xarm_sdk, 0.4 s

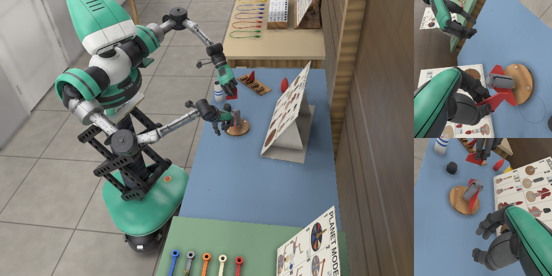R 553 62 144, 1 0 -100, 14 99 0, 23, tips 15 28 124, 24 66 126, 6 66 126, -10 40 66, -22 39 59. L 477 312 158, 37 21 -91, -48 88 0, 0, tips 15 -40 124, 24 -54 125, 6 -53 125, -10 -43 56, -22 -42 51. Base. Camera 1194 -962 1193, -43 61 -67, 86 50 -10
right.set_servo_cartesian([553.3, 61.8, 144.3, 179.8, 0.3, 172.1])
right.set_gripper_position(207)
right.move_thumb(14.9, 27.6, 124.2)
right.move_index(24.1, 66.0, 125.9)
right.move_middle(6.4, 66.1, 125.6)
right.move_ring(-9.7, 39.8, 65.9)
right.move_little(-21.5, 39.2, 59.5)
left.set_servo_cartesian([477.0, 311.9, 158.0, 179.8, 25.1, -151.3])
left.set_gripper_position(0)
left.move_thumb(15.1, -39.7, 124.1)
left.move_index(23.9, -54.2, 125.3)
left.move_middle(5.9, -52.8, 124.9)
left.move_ring(-10.0, -43.2, 55.7)
left.move_little(-22.0, -41.6, 50.9)
base.move(0.0, 0.0, 0.0)

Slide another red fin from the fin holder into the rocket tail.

right.set_servo_cartesian([553.4, 61.7, 144.2, 179.7, 0.3, 172.1])
right.move_thumb(15.0, 27.4, 124.3)
right.move_middle(6.4, 66.2, 125.5)
right.move_little(-20.9, 39.5, 58.7)
left.set_servo_cartesian([479.7, 240.9, 160.3, 180.3, 25.2, -159.4])
left.move_thumb(15.8, -50.5, 120.3)
left.move_index(22.1, -49.6, 123.2)
left.move_middle(6.0, -47.5, 122.8)
left.move_ring(-10.2, -43.5, 55.5)
left.move_little(-21.2, -40.7, 51.6)
base.move(0.0, -0.2, 0.0)
